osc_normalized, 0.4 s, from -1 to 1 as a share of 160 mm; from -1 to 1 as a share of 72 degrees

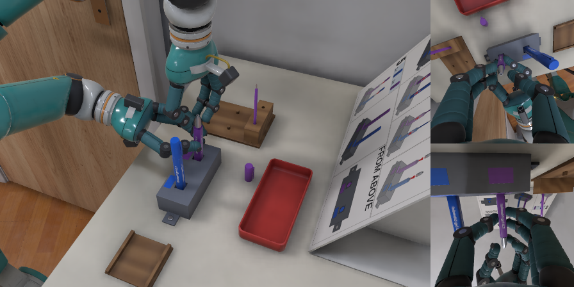R 496 313 81, 96 12 -25, -12 99 0, 8, tips 0 -13 145, 12 12 146, -12 12 146. L 497 315 136, -2 -3 -100, -35 -94 4, 17, tips 0 18 146, 12 -17 146, -12 -17 147. Camera 756 -166 638, -29 63 -72, 92 39 -3

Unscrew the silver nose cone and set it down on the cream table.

[0.000, 0.000, 0.000, 0.000, 0.000, 0.000, 1.00, 0.000, 0.000, 0.000, 0.000, 0.000, 0.000, 0.000, 0.000, 0.000, 0.023, 0.025, 0.003, -0.016, -0.019, -0.664, 0.72, 0.000, 0.000, 0.000, 0.000, 0.000, 0.000, 0.000, 0.000, 0.000]
